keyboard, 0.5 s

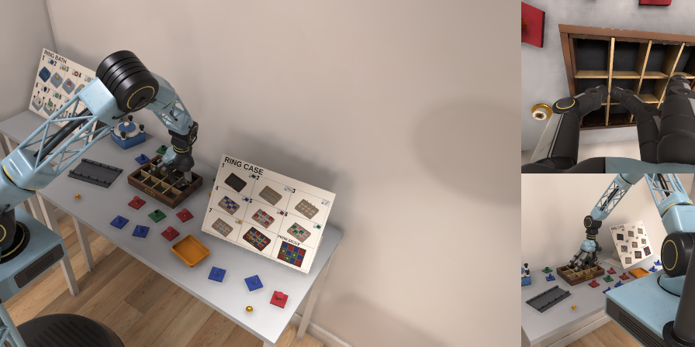R -214 1145 1227, -12 99 6, -84 -13 52, 0, tips 0 -10 175, 30 108 170, 0 10 178, -30 120 161. Camera 1987, 7 65 75, 99 -11 0

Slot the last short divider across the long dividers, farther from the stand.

> thumb 0 -18 8 index 0 -2 3 middle 0 29 15
